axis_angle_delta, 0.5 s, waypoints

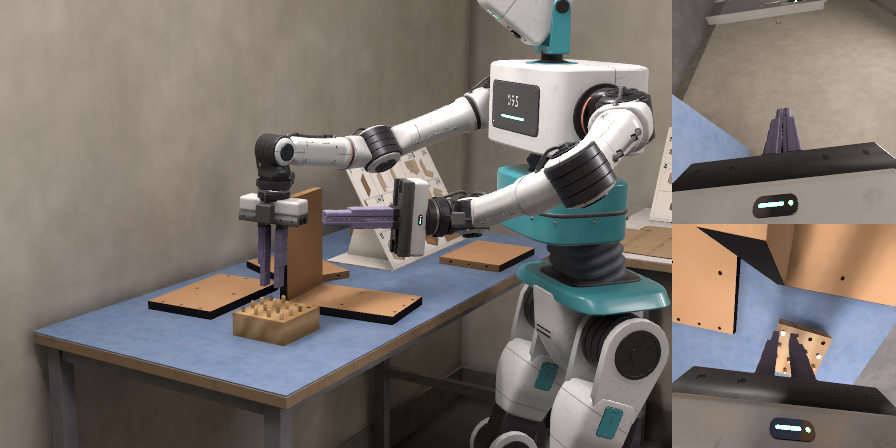R 609 -96 88, 4 0 -100, -76 65 -3, 19. L 571 205 271, 100 5 6, -6 1 100, 0. Base. Camera 997 1769 605, -26 -94 -21, -96 27 0

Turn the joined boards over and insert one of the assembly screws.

right position: 0.2 -0.3 -0.3; rotation: 0.03 0.89 -0.44 2.5
left position: 0.0 0.0 0.0; rotation: -0.01 -0.49 -0.87 0.1; gripper: 0.5
base: 0.0 0.0 0.0
